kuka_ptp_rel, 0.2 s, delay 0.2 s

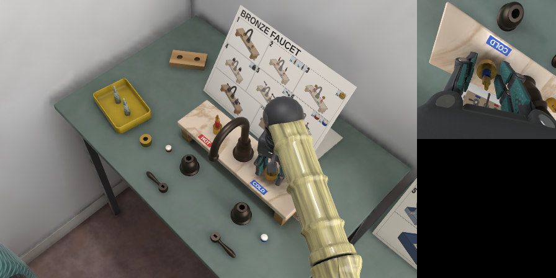R joints 127 81 60 111 -83 -94 -136, 606 -532 109, 0 0 -100, 26 96 0, 45. Torso joints 497. Camera -13 -563 1129, 54 18 -82, 29 -96 -1

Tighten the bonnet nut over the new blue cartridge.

PTP_REL {A1 0.02, A2 -0.01, A3 0.02, A4 0.00, A5 0.06, A6 -0.03, A7 -0.14}
GRIP(5.1)
